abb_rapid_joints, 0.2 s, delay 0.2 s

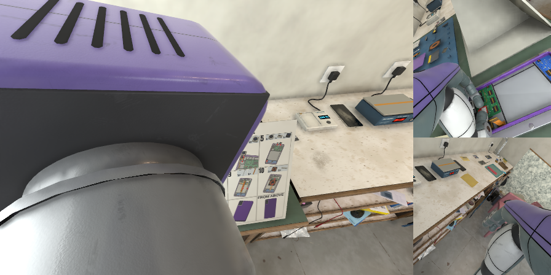R joints 123 25 -68 125 -97 110 -84, 355 -11 1266, 0 0 -100, 100 0 0, 96, tips 15 -12 123, 21 106 124, 4 106 125, -13 107 122. L joints 0 89 -126 106 88 81 -21, -127 412 871, -9 -4 -100, -99 12 8, 0, tips 17 -35 106, 19 -57 107, 6 -43 69, -10 -41 61. Torso joints 508. Base. Head 70 50. Camera 65 73 1399, 22 61 -76, 94 -34 0
T_ROB_R: MoveAbsJ [122.5,24.8,-68.3,125.1,-97.2,110.5,-84.3], vmax, fine, tool0;
T_ROB_R: g_MoveTo 96.0;
T_ROB_R: Set_thumb [14.9,-12.0,123.1];
T_ROB_R: Set_index [21.1,105.6,124.2];
T_ROB_R: Set_middle [3.9,106.2,125.3];
T_ROB_R: Set_ring [-12.5,106.7,121.6];
T_ROB_L: MoveAbsJ [0.3,88.6,-125.8,106.1,87.6,81.0,-20.7], vmax, fine, tool0;
T_ROB_L: g_MoveTo 0.3;
T_ROB_L: Set_thumb [17.4,-34.7,106.0];
T_ROB_L: Set_index [18.5,-56.7,107.4];
T_ROB_L: Set_middle [6.3,-43.3,69.3];
T_ROB_L: Set_ring [-9.8,-41.4,61.1];
Set_torso [507.6];
Set_base [0.0,0.0,0.0];
Set_head [70.2,49.7];

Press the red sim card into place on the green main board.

T_ROB_L: MoveAbsJ [0.3,88.5,-125.8,106.1,87.6,81.1,-20.7], vmax, fine, tool0;
T_ROB_L: g_MoveTo 3.9;
T_ROB_L: Set_thumb [17.4,-31.5,106.1];
T_ROB_L: Set_index [18.5,-59.7,107.6];
T_ROB_L: Set_middle [6.2,-43.3,69.9];
Set_base [0.0,-0.1,0.0];
